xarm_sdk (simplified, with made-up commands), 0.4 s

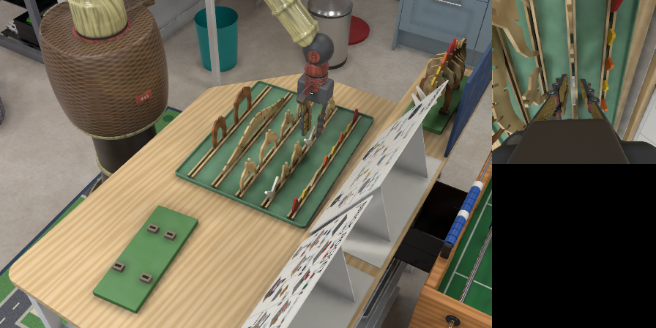R 676 269 62, 0 0 -100, 96 28 0, 26. Base. Camera 1472 -710 1171, -53 47 -71, 69 72 -3
arm.set_servo_cartesian([675.6, 268.9, 61.7, -179.8, 0.2, 106.4])
arm.set_gripper_position(165)
base.move(0.0, 0.0, 0.0)

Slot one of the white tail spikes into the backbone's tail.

arm.set_servo_cartesian([675.4, 269.3, 51.4, -179.9, 0.1, 106.4])
base.move(0.0, 0.2, 0.0)
